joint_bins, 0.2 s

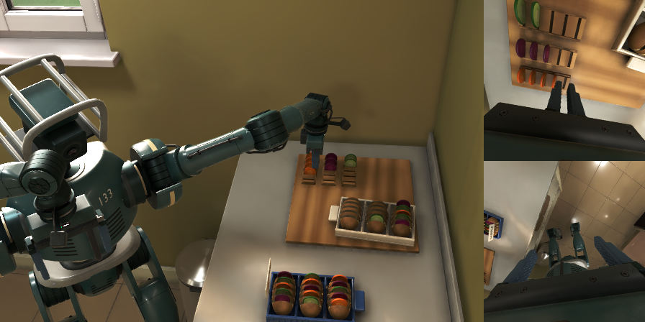R joints 152 18 -110 85 -33 100 -119, 347 -57 377, 0 0 -100, 0 -100 0, 110. L joints 128 41 87 87 59 69 -74, 79 698 90, -1 1 -100, 75 -66 -1, 12. Torso joints 340. Base. Camera 1137 -95 1136, -70 36 -62, 50 86 -7

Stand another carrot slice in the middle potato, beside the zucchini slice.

128 128 128 128 128 128 128 255 130 139 128 130 131 120 117 28 128 128 128 128
